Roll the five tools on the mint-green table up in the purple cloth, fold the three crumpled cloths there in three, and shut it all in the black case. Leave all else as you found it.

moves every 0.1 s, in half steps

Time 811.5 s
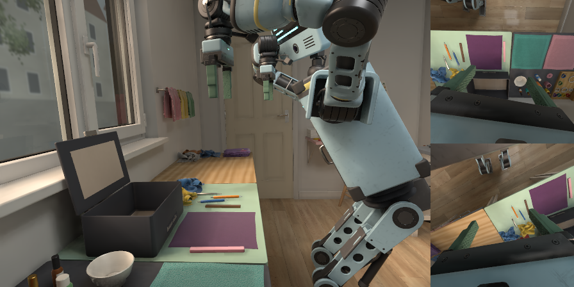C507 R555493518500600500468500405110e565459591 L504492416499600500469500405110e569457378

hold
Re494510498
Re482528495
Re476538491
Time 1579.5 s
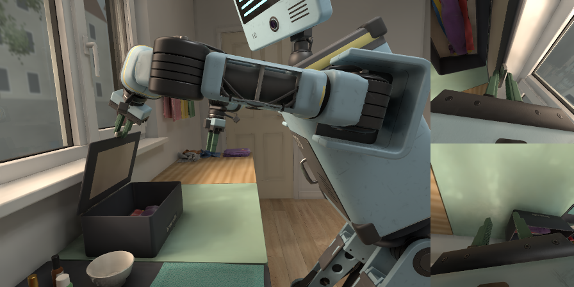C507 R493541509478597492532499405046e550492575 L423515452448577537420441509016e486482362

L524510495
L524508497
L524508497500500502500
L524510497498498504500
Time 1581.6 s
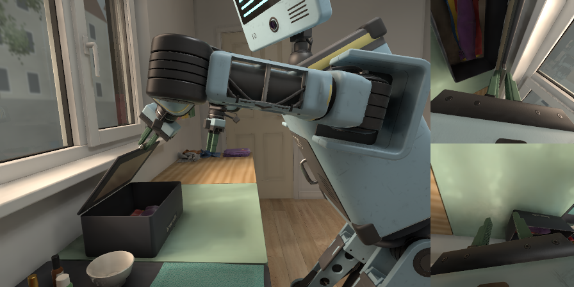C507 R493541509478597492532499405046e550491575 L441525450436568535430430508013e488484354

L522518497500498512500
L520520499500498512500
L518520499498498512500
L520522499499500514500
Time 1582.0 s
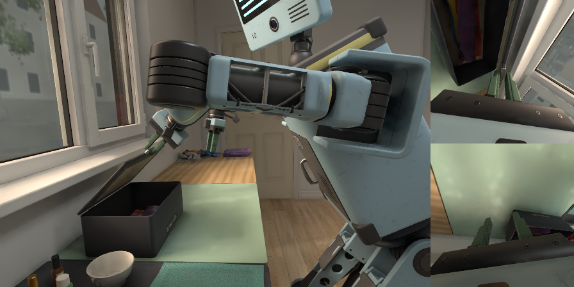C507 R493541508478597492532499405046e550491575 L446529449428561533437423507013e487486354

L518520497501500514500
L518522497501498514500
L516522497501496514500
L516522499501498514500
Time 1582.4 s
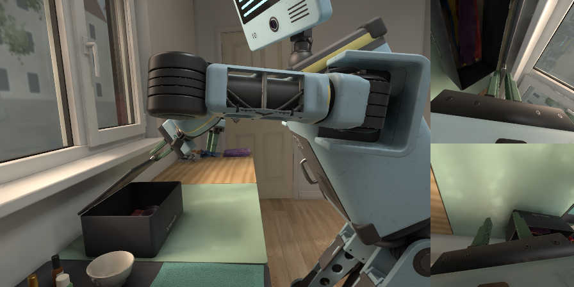C507 R493541508478597492532499405046e550491575 L450533449423554533444417506013e486491355

L516522497499498514500
L514522497501498514500
L514524497501498514500
L514524497501500514500
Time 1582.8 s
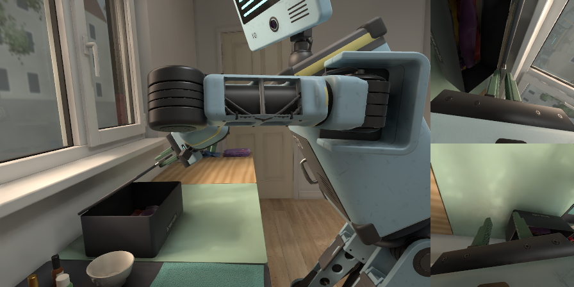C507 R493541508478597492532499405046e550491575 L454538448416545532454411505013e486496357

L514524499501500514500
L512524500501498514500e497520516
L512524500501498514500e497518516
L512526500501498514500
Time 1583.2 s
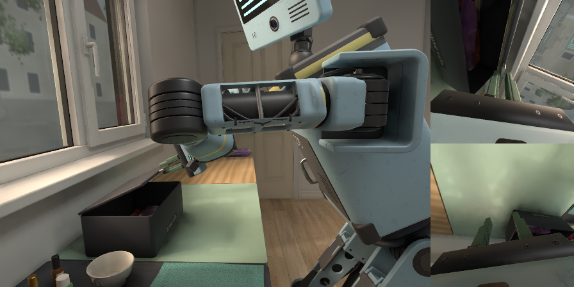C507 R493541508478597492532499405046e550491575 L456544448412536531464407504013e485500360

L510526498500498512500
L508526498500498512500
L508526498501500514500
L508524498500500512500
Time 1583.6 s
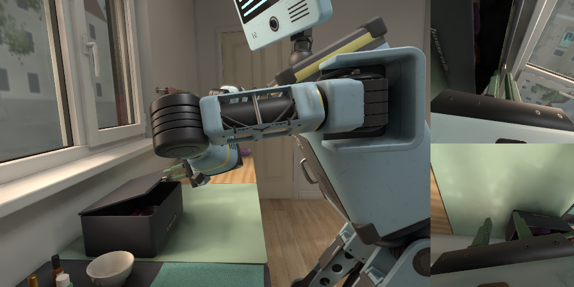C507 R493541508478597492532499405046e550491575 L459549447409527531473404504013e485507363

L506520500500498510500
L504514500500498508500
L502510500500500506500
hold
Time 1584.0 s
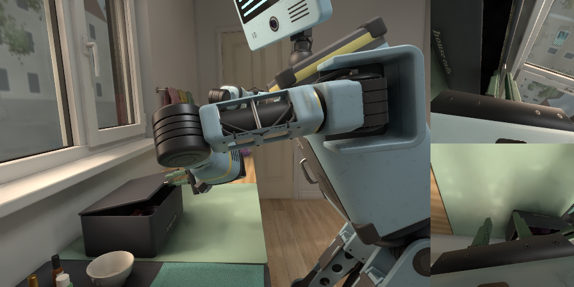C507 R493541509478597492532499405046e550491575 L459553447407521530479402503013e485510365

hold
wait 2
L500500500
L502502500
L504504500502500502500
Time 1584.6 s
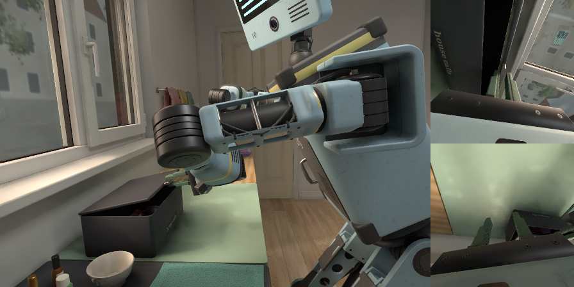C507 R493541508478597492532499405046e550491575 L460553447407521530479402503013e485511365

L506506500502500504500
L506508500500500504500e500506510
L506510498500500504500e500506510
L506510500500500504500e500508508
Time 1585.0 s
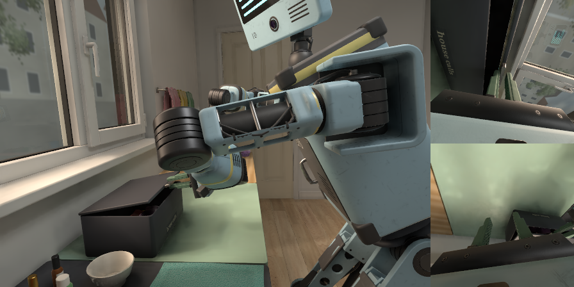C507 R493541509478597492532499405046e550491575 L461555447406518530482402502013e485512366

L506510500500500504500e500510508
L504510500502500504500
L502510498502500504500
L502508498500500504500
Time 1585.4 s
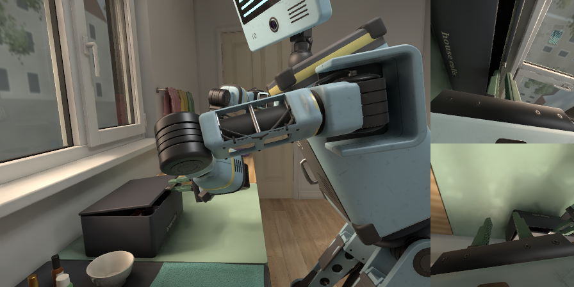C507 R493541509478597492532499405046e550491575 L462557447406515530485401501013e485515367

L502510500500500506500
L502510500
L502510500500500504500
L502510500500500504500e506520502
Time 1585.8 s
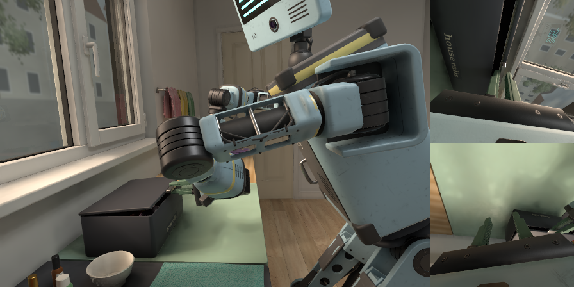C507 R493541508478597492532499405046e550491575 L462559447405512530488401501013e485517368

L502510500500500506500e506524498
L502510500e506524498
L502510500500500504500e508526498
L500510500e508524496
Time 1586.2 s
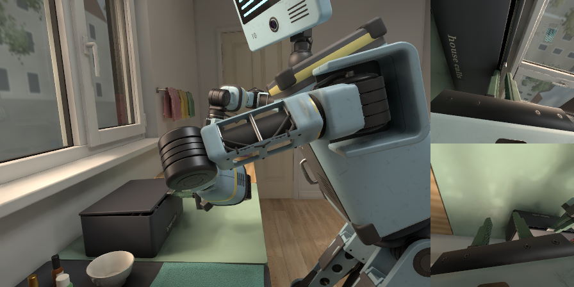C507 R493541508478597492532499405046e550491575 L462561447405508530492400501013e487522367

L500510500500500504500e508522494
L500510500e508522494
L500508500500500502500e508520494
L500510500e506516498
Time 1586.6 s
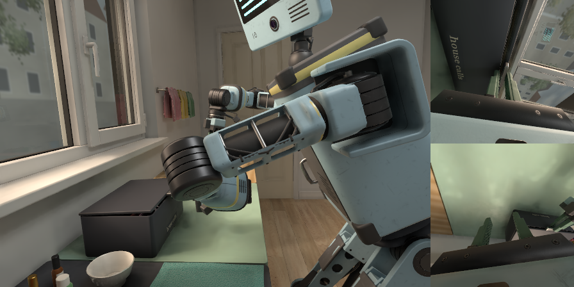C507 R493541508478597492532499405046e550491575 L462563447405506530494400500014e488526366

L500512500500500500500e502510502
L500514500500500500500e502506504
L500500500
hold
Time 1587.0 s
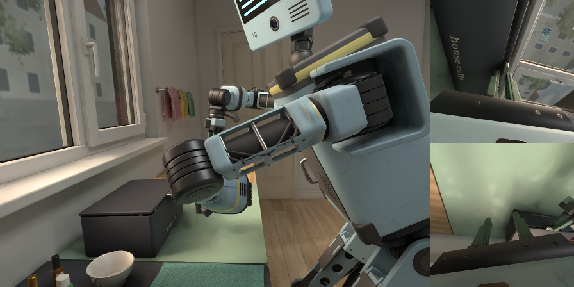C507 R493541508478597492532499405046e550491575 L462563447405504530496400500013e489527366

hold
hold
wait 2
L498500500
L496500500
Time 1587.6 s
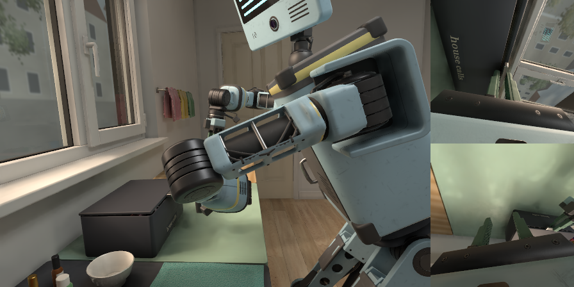C507 R493541508478597492532499405046e550491575 L462563447405505530495400500013e489527366

L496498500
L496498500
hold
hold
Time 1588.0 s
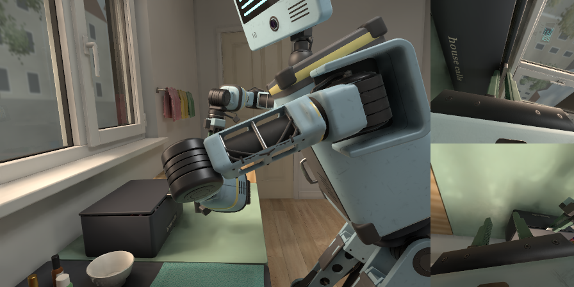C507 R493541508478597492532499405046e550491575 L461563447405505530495400500013e489527365

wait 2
L500502500
L500504500
L500504500
L500504500
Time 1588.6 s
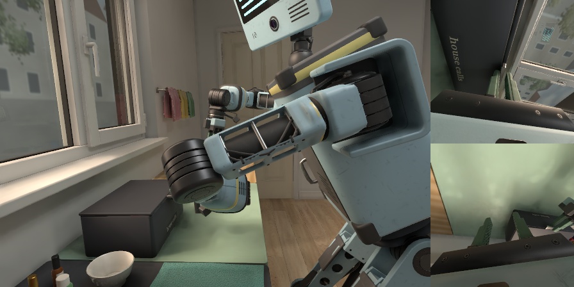C507 R493541508478597492532499405046e550491575 L461563447405505530495400500013e489527365

L500504500
L500504500
hold
L500504500
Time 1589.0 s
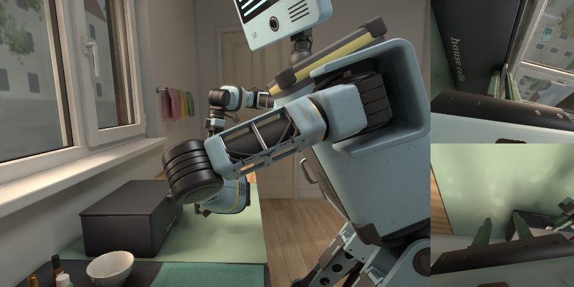C507 R493541508478597492532499405046e550491575 L461564447405505530495400500013e489527366

hold
L500504500
hold
L500504500
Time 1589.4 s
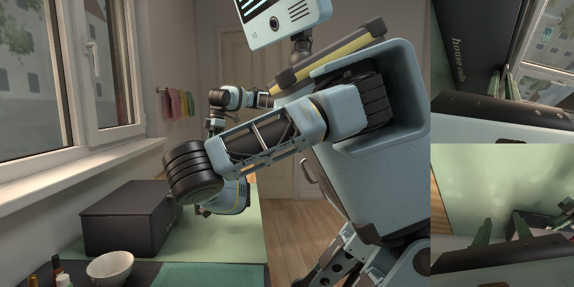C507 R493541508478597492532499405046e550491575 L461565447405505530495400500014e489528366

hold
L500506500
L500508500
hold
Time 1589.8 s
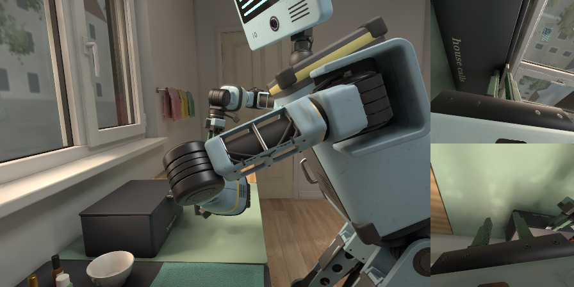C507 R493541508478597492532499405046e550491575 L461565447405504530496400500014e489528366

L500510500
hold
L500512500
L500514500
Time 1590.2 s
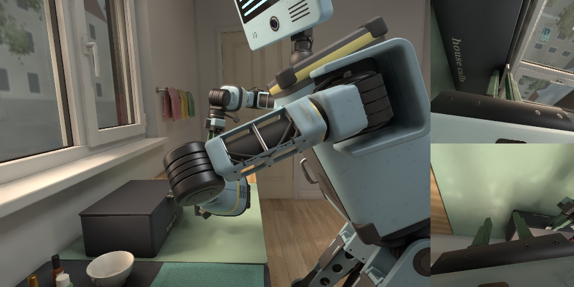C507 R493541508478597492532499405046e550491575 L461565447405503530497400500015e489528366

hold
L500514500
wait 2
L500512500
L500510500498500494506
L500506500498502492500
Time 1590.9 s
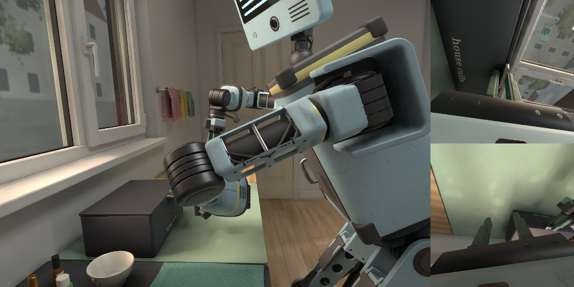C507 R493541508478597492532499405046e550491575 L461565447405503530497400499015e489529366

L500498502498502492507
L504496500
L510496498500500498506
L518498495
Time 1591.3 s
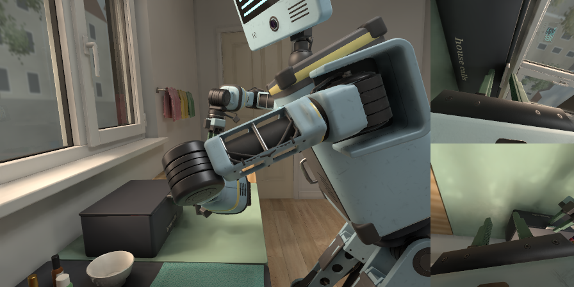C507 R493541509478597492532499405046e550491575 L462565447405507531493400501034e489528365

L524496495500500500505
L528498495e506516496
L528498493e512528490
L522500495e514528487
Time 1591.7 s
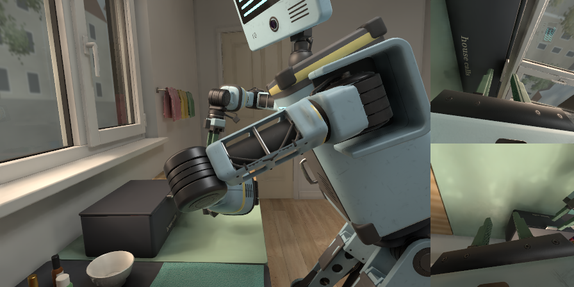C507 R493541509478597492532499405046e550491575 L467565446405507531493400501039e490531364

L514498495e512522490
L508500498
hold
hold
hold
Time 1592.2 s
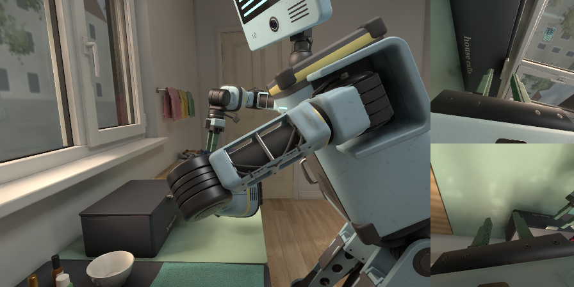C507 R493541508478597492532499405046e550491575 L470564445405507531493400501039e492534362

R500500500500500500503 L502496498500500494505
R502500500500500500509 L506492496499500486513
L510488492497500480500
R502498502500500500508 L514486489497500474509
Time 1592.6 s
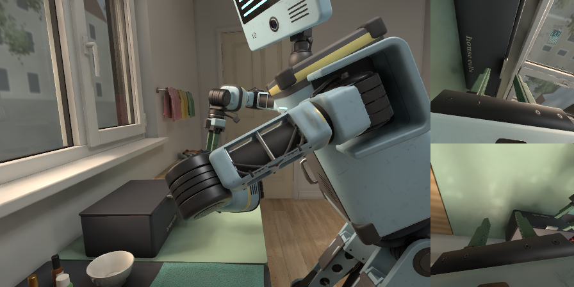C507 R493541508478597492532499405055e551491575 L471563444406516530484401502052e491533360

R502498502 L516484487497502470500
R504498502500500500507 L516482487497502468509
R504498502 L516482487497500468500e495472480
R502498502500500500507 L516482487497500468507e493470480
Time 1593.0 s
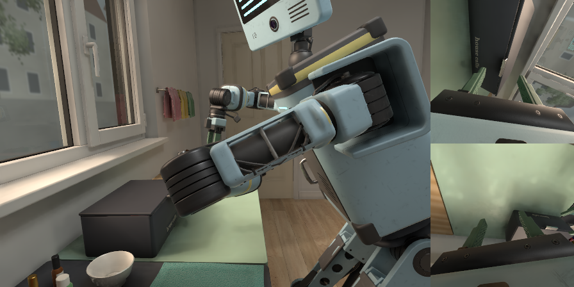C507 R494541509478597492532499405070e551491575 L474559441412538530462408504070e491528355

R502498502 L516480487497500468500
R502498500500500500504 L515482485497500466505
R502498500 L513480485497500468500
R502500500500500500505 L513480483497500468504
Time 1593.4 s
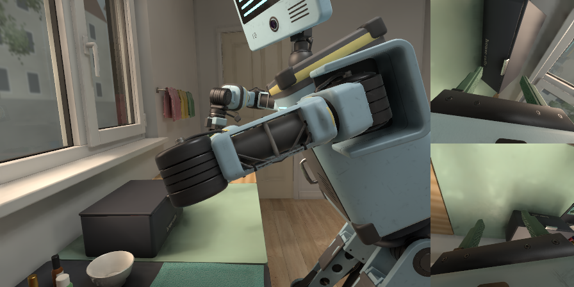C507 R494540509478597492533499405081e552491576 L477555438424558529441420506082e490523350

R502498502 L513480483497500468500
R502498502500500500505 L513480483495500466505
R502498502 L515480483495500466500
R502498500500500500504 L513480483497500468505e501472482
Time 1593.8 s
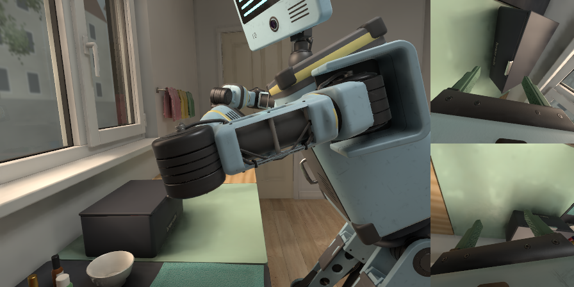C507 R494540509478597492533499405091e552491576 L480550435441576527423437509091e490517346

R502498500 L513480483497500468500e501470480
R502498500500500500504 L513478483497500468503
L511480484497500470500
R502500500 L510482488497500474500
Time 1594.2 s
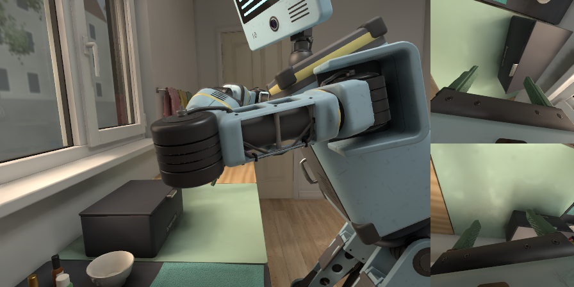C507 R495539509478597492533499405099e553491576 L483546431460588526411456510099e491512342

R502500500 L508486492497500482500
L504492494498500488500
L502498496
L500500498500500498500
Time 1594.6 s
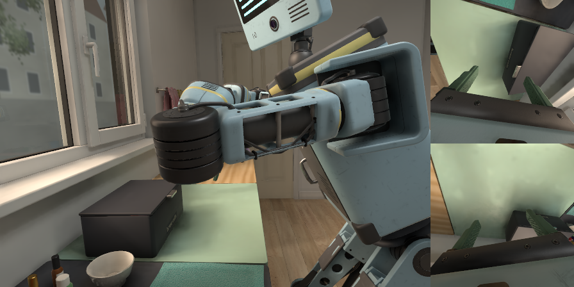C507 R495539509478597492533499405099e553491576 L484544430469592524407465511099e491510342

hold
L500500500
hold
hold
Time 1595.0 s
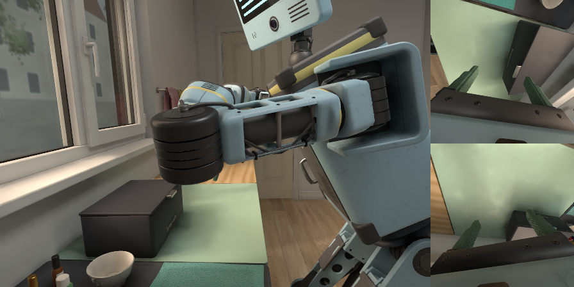C507 R495539509478597492532499405099e553491576 L484544430469592524407466511099e491510342

hold
hold
hold
hold
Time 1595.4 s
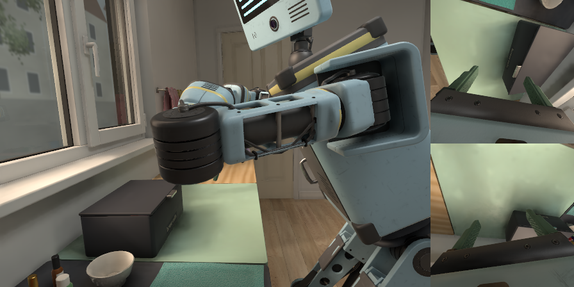C507 R495539509478597492532499405099e553491576 L484544430469592524407466511099e491510342

done
